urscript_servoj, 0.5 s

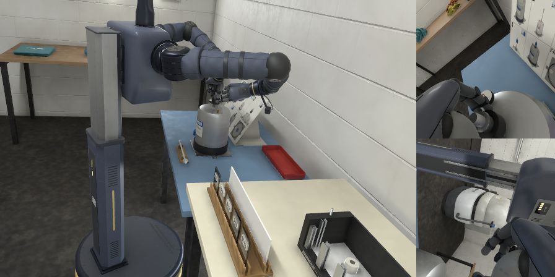R joints 102 50 -124 100 -15 73 -1, 399 -106 1043, 3 86 -50, -100 4 0, 15, tips 15 25 124, 16 68 125, 6 43 75, -10 40 66, -21 39 59. L joints 98 6 -109 101 82 -107 162, 457 39 995, 1 0 -100, -36 -93 0, 34, tips 14 -21 124, 23 -71 126, 5 -70 125, -10 -43 56, -22 -42 51. Torso joints 750. Base. Camera -510 -1206 1502, 55 72 -42, 82 -56 10
servoj([1.7758, 0.8651, -2.1555, 1.7518, -0.2563, 1.2660, -0.0232]) # right
rq_move(215) # right
set_thumb([0.015, 0.025, 0.124]) # right
set_index([0.016, 0.068, 0.125]) # right
set_middle([0.006, 0.043, 0.075]) # right
set_ring([-0.010, 0.040, 0.066]) # right
set_little([-0.021, 0.039, 0.059]) # right
servoj([1.7037, 0.1072, -1.8957, 1.7616, 1.4378, -1.8591, 2.8256]) # left
rq_move(164) # left
set_thumb([0.014, -0.021, 0.124]) # left
set_index([0.023, -0.071, 0.126]) # left
set_middle([0.005, -0.070, 0.125]) # left
set_ring([-0.010, -0.043, 0.056]) # left
set_little([-0.022, -0.042, 0.051]) # left
set_torso([0.750])
set_base([0.000, 0.000, 0.0000])

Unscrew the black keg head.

servoj([1.7783, 0.8649, -2.1550, 1.7552, -0.2560, 1.2639, -0.0198]) # right
rq_move(214) # right
set_index([0.015, 0.068, 0.125]) # right
servoj([1.7619, 0.1694, -1.9455, 1.9284, 1.2675, -1.7260, 2.5622]) # left
rq_move(127) # left
set_thumb([0.014, -0.013, 0.124]) # left
set_index([0.023, -0.080, 0.126]) # left
set_middle([0.005, -0.078, 0.126]) # left
set_ring([-0.010, -0.042, 0.058]) # left
set_little([-0.022, -0.041, 0.052]) # left
